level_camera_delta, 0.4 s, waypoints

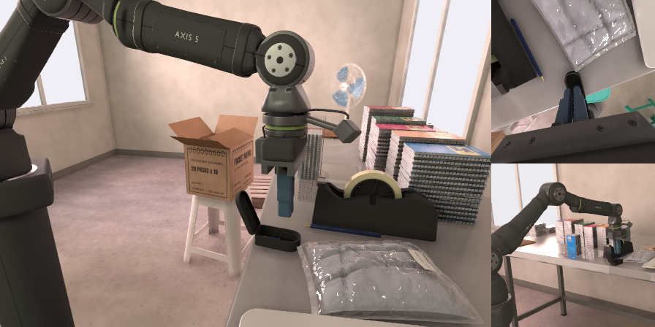R 66 205 410, 4 100 -2, -35 0 -94, 6. Camera 275, 0 30 95, 100 0 0

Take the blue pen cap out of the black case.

R504554498502497505502
